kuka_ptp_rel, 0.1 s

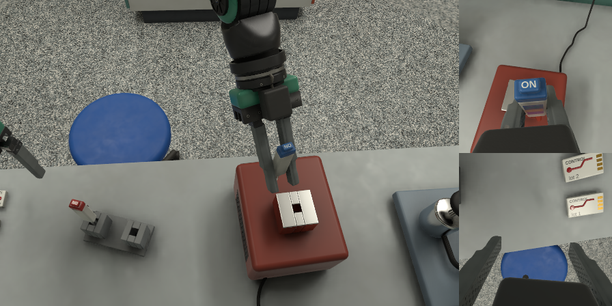R joints -31 40 15 0 -55 31, 336 6 102, 0 0 -100, 0 -100 0, 80. L joints 43 -4 100 8 -53 -12, 325 460 229, 58 37 -72, 54 -84 0, 20. Torso joints 602. Camera 538 408 681, -47 -5 -88, -18 98 4

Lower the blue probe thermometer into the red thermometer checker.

R: PTP_REL {A1 -0.03, A2 0.18, A3 -0.36, A4 0.01, A5 0.22, A6 0.02}
L: PTP_REL {A1 0.86, A2 1.63, A3 -1.73, A4 0.74, A5 -0.02, A6 -1.09}
L: GRIP(0.0)
